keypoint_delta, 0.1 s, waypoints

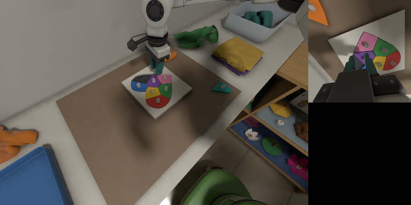R 10 356 375, 0 100 0, 52 0 -85, 32. Base. Head -40 60. Camera 436, 0 87 50, 100 0 0

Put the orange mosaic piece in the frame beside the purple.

R539496585522500507477500492 B500500500 E500499
